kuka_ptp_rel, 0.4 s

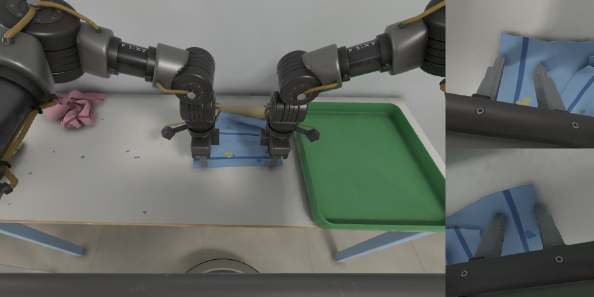R joints 100 17 -121 107 -60 1 89, 480 -146 14, 0 0 -100, -100 2 0, 40. L joints 96 6 -111 99 -69 2 91, 475 55 24, 0 0 -100, 100 -2 0, 39. Torso joints 642. Base. Head 0 55. Camera 122 0 567, 57 0 -82, 0 -100 0

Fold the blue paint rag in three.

L: PTP_REL {A1 -0.57, A2 -0.09, A3 -0.28, A4 -0.45, A5 0.25, A6 -0.45, A7 -0.34}
